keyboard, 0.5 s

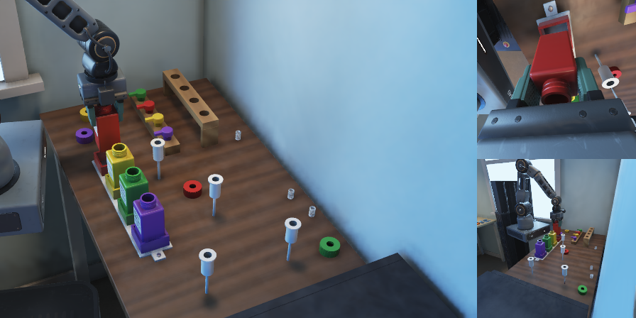R -262 817 1181, 0 100 0, 92 0 39, 50. Base. Camera 1728, 3 62 79, 100 -5 0

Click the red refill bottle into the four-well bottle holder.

> f21 q3 x12
